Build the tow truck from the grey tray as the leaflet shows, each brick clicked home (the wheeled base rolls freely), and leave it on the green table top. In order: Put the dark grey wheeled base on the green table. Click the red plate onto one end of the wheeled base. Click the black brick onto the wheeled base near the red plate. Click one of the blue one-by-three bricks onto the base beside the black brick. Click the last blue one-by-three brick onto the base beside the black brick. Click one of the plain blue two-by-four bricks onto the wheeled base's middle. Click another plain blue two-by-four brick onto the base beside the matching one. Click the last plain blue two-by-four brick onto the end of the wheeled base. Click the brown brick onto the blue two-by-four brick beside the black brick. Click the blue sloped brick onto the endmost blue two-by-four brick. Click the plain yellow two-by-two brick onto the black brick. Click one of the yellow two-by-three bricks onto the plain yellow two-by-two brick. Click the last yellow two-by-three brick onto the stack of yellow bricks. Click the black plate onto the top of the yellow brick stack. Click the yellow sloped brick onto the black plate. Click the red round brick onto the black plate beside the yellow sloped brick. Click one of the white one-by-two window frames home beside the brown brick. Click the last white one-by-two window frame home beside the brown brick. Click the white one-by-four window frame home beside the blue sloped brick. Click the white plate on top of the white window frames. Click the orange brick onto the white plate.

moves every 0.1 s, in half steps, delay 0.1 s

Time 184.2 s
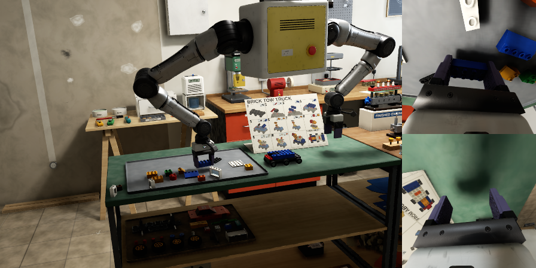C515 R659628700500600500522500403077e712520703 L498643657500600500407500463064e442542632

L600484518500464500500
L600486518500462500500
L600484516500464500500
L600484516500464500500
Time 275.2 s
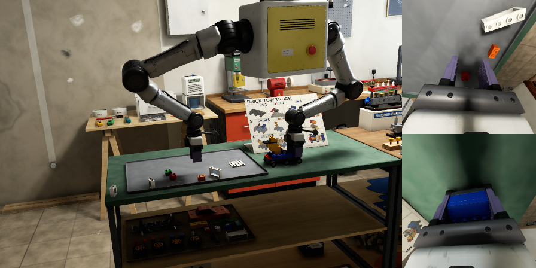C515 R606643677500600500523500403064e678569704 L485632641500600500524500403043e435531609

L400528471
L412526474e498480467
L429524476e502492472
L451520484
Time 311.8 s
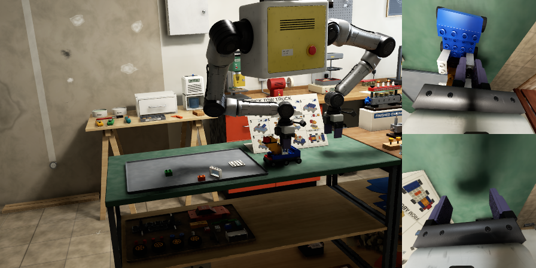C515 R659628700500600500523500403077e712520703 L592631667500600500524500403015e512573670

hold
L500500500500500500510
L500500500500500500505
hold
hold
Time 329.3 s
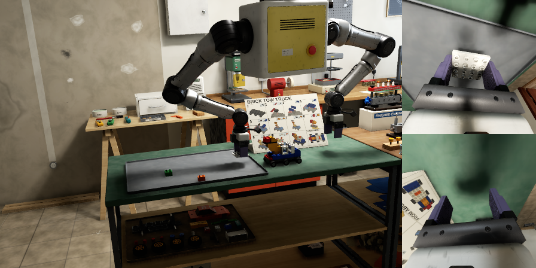C515 R659628700500600500523500403077e712520703 L542635671500600500527500404063e468554666

L564412503
L570422503
L579436504
L592462504500502500500
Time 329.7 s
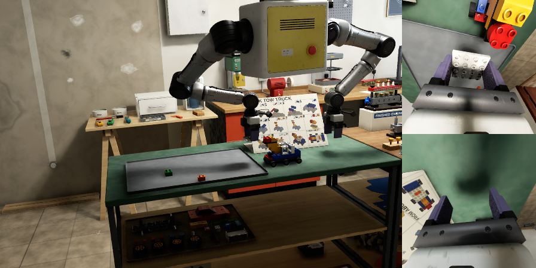C515 R659628700500600500523500403077e712520703 L555617672500600500526500403063e476551675

L604486504
L611500504e607524531
L609504505500502500500
L601514506
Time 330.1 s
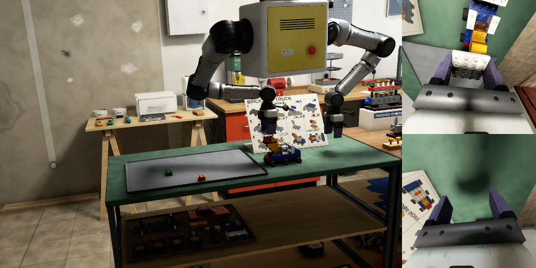C515 R659628700500600500523500403077e712520703 L577612673500600500525500403063e496556683

L589528503
L555544501
L519554500
L498546501499500498500
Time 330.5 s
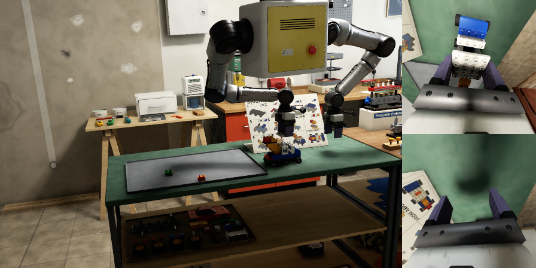C515 R659628700500600500523500403077e712520703 L595618674499600500524500403063e514561684

L497528499
L500512500499500498500
hold
hold
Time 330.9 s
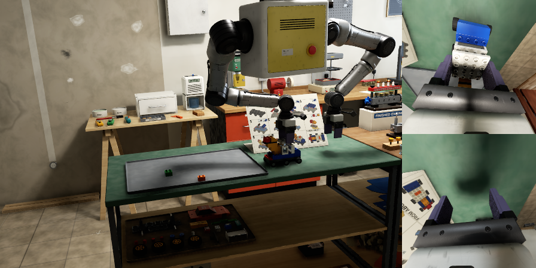C515 R659628700500600500523500403077e712520703 L595625674501600500524500403063e515563681

hold
hold
L500506500
L498510501501502502500
L500510500
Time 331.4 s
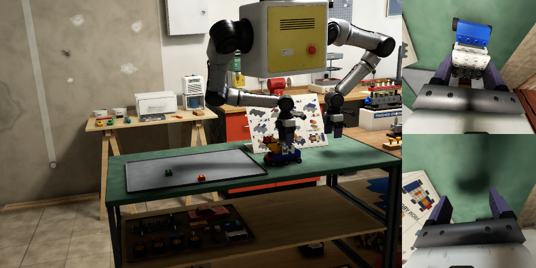C515 R659628700500600500523500403077e712520703 L595625674501600500524499403063e514563681

L500506500
L500506500
L500506500
L498508501
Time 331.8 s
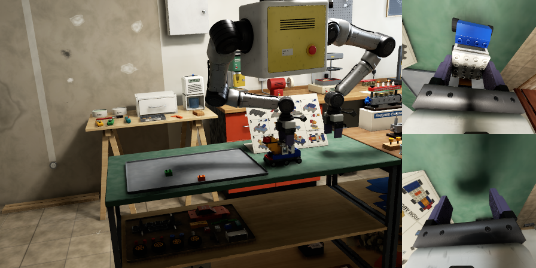C515 R659628700500600500523500403077e712520703 L595627674500600500523500403063e515564681

L497510499
L496516499
L494520500501498502500
L493524498
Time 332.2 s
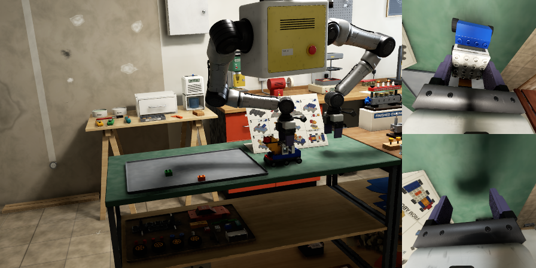C515 R659628700500600500523500403077e712520703 L595628674500600500523500403063e515564680

L494524500
hold
hold
L494516500
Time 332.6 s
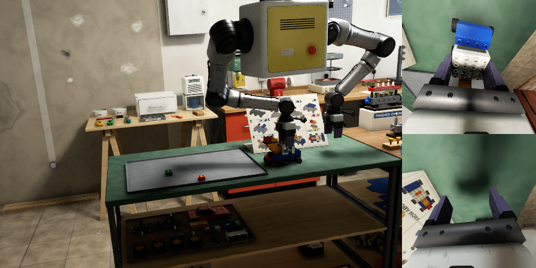C515 R659628700500600500523500403077e712520703 L595628674500600500524500403063e515564680

L496510499
L498504501500500500500
L500502500
L500500500
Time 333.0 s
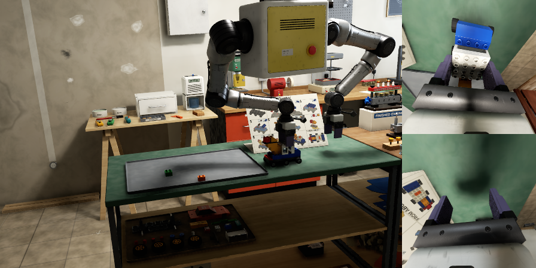C515 R659628700500600500523500403077e712520703 L595628674500600500524500403063e515565680

hold
hold
hold
hold
